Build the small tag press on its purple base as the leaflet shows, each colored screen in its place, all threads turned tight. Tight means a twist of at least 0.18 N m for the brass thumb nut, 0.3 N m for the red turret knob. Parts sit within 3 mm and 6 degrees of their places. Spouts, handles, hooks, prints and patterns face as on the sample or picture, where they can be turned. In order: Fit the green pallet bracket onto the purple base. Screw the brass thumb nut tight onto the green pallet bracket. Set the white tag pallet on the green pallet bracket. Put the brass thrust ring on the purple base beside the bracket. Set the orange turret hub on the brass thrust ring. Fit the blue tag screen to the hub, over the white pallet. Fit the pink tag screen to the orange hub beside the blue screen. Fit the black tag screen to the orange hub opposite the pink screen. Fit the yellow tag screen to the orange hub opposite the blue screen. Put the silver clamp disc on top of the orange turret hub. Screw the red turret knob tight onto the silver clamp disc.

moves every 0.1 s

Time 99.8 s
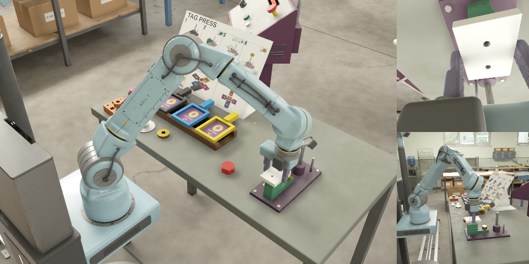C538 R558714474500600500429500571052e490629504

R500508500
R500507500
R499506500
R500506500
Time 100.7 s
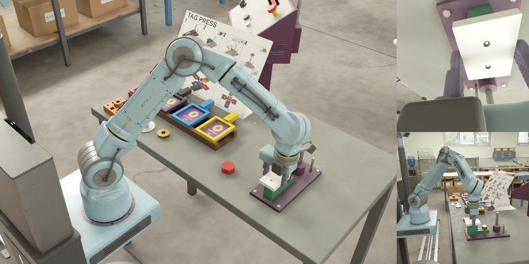C538 R558718474500600500429500571052e491630504

hold
hold
hold
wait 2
R502493498
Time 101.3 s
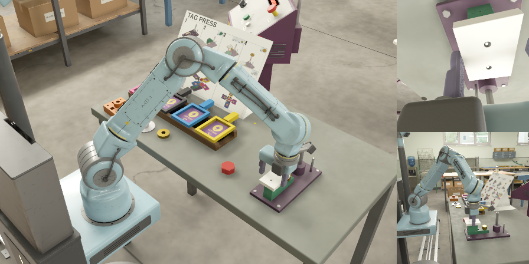C538 R558718474500600500429500571066e492630504

R503486497
R498478502502496499500
R490476511503492498500
R478483523504488497500
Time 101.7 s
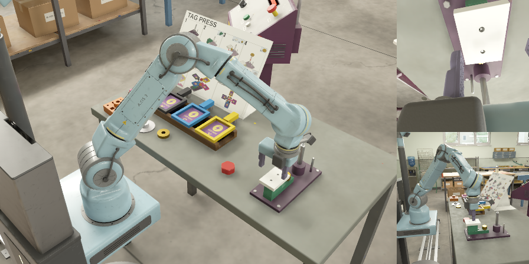C538 R558711474501600502426500568066e486626502

R469495532505485497495
R464501537505483497500
R464505537505484497500
R462507538506484497500
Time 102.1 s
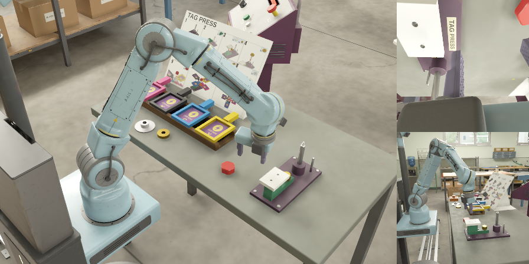C538 R542710491506599511411500546061e471616502

R462507537506485498500
R463507538506485498500
R464507537506485498500
R463507536506484499500
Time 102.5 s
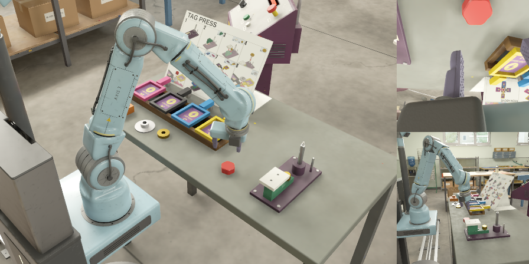C538 R526713507506598521403500524061e460611500

R462507537507484500500
R463508538507485500500
R463507537506485500500
R462507537506485500500
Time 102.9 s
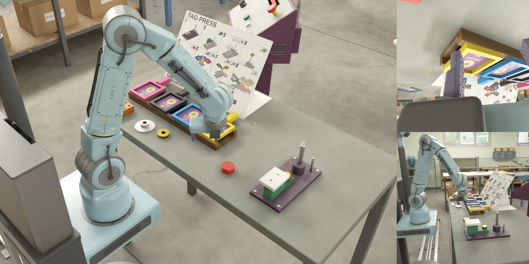C538 R509716524500595531400500501061e453609499

R462507537507484500500
R462507537507484501500
R462507536506485502500
R463508536506485502500
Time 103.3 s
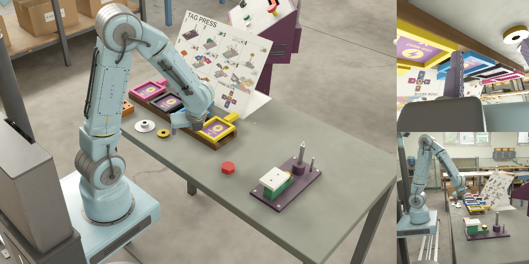C538 R493719541491592539403500477061e450609501

R464510535506484502500
R465513533506484502500
R468516529506486503500
R478516520505489503500
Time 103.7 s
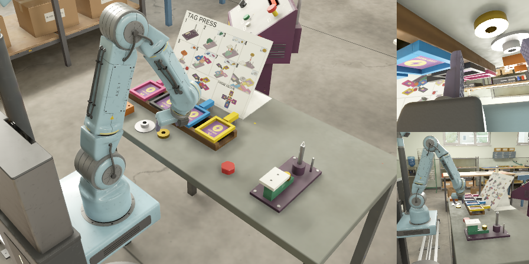C538 R477725555479588543411500455061e453611507

R488514511503492502500
R495508504
R499503501
hold
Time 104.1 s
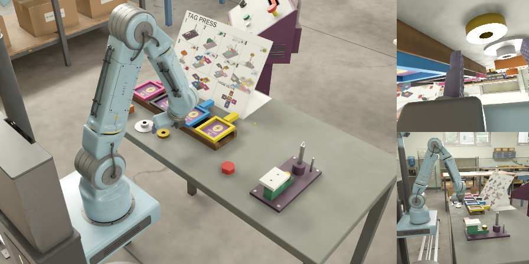C538 R474729558474586544414500449061e457613511

hold
R499506500e507502500
R498512499500500500490
R498513498
